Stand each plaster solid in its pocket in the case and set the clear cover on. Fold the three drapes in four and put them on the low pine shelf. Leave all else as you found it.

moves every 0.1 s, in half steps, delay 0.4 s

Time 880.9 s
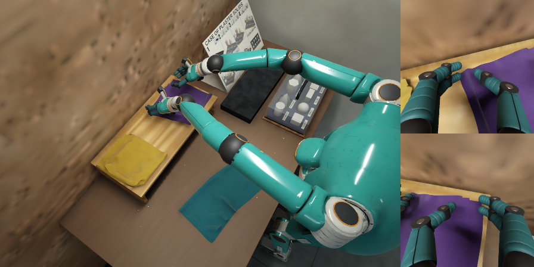C559 R462734466425562523529501596041t500470646i512529646m488529647e579686440 L439739428433563540566525571024t500522645i512481647m488481647e519681345

Lt500499500
L498502501
L497504502502498499500i500501499m500501499
L495506503
L495508503
L497508502
L498508501
L498510501501498502500
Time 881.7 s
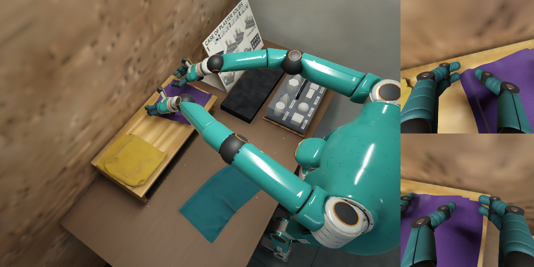C559 R462734466425562523529501596041t500470646i512529646m488529647e579686440 L438739428433563540565525572025t500522645i512480647m488480647e519682346

L498508501
L500506500500500500500
hold
L500502500
hold
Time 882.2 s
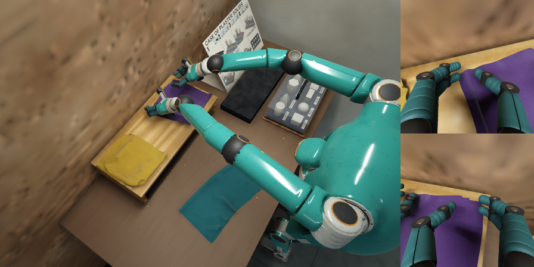C559 R462734466425562523529501596041t500470646i512529646m488529647e579686440 L437741428432562539565524572024t500522645i512480646m488481646e521687348

hold
hold
L500502500
L500504500
L500506500
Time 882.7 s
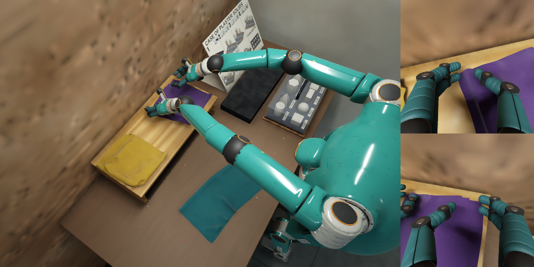C559 R462734466425562523529501596041t500470646i512529646m488529647e579686440 L437742429432562539565524572024t500522645i512480646m488481646e522688348

L500506500
L500506500
L500508500t500500501
Lt500500501
hold
hold
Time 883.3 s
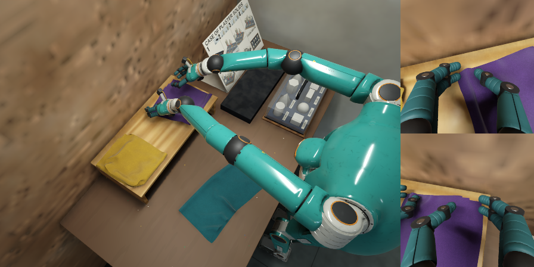C559 R462734466424562523529501596041t500470646i512529646m488529647e579686440 L437743429432562540565524572024t500521645i512480646m488481646e522689348

hold
Lt500496501i500504501m500504501
L499506498501500497500i500504500
L500506500t500496500i500505500m500504500
L501506502t500495500i500506500m500506500
L503506505498500501500t500494500
L504506507497500502500i500505500
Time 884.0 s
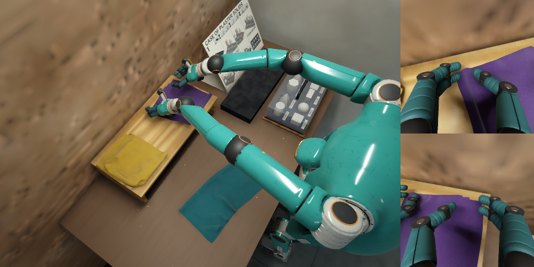C559 R462734466425562523529501596041t500470646i512529646m488529647e579686440 L438743429433562540565524572019t500518645i512482647m488482647e523690349

L507508507495500503500t500495500i500506500m500507500
L508508505495500503500t500494500i500506500m500508499
L506508501497500502500t500494500i500506500m500509499
Lt500494500i500506500m500510498
Lt500495500i500506500m500511498
